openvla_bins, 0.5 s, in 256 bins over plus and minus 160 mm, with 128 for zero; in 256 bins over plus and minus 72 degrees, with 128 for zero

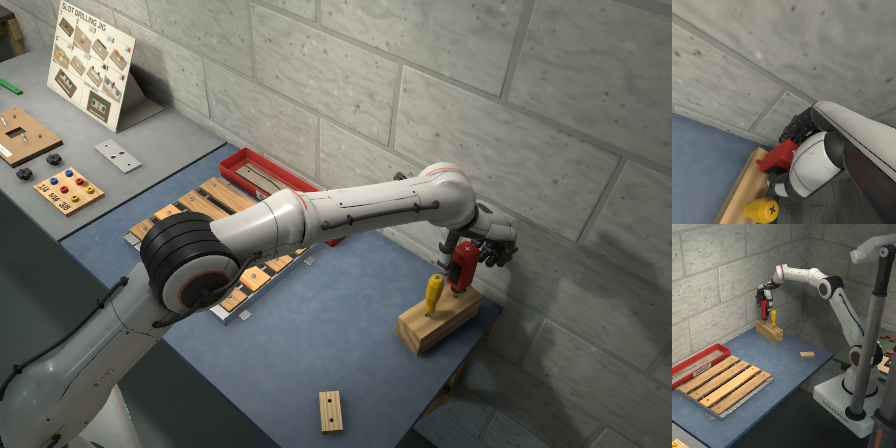R 261 71 1098, -3 71 70, 81 -39 43, 62, tips 22 25 177, 30 108 178, 6 108 178, -18 109 173, -39 112 155. Base. Camera 1875, 2 -71 -71

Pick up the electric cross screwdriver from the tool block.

128 131 130 128 128 128 97 128 132 128 128 124 128 128 124 128 128 124 128 128 124 128 128 128 128
